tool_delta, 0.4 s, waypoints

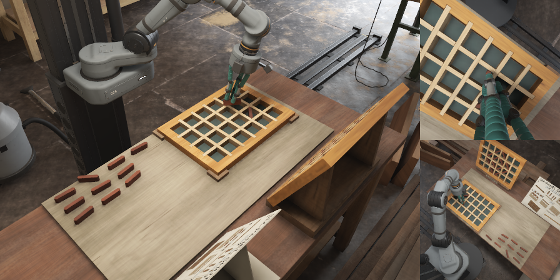R 84 871 1141, -24 97 -2, -54 -11 84, 15. Base. Camera 963, 0 69 72, 100 -1 0

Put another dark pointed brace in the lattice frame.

R467500503499498504494 B500501500
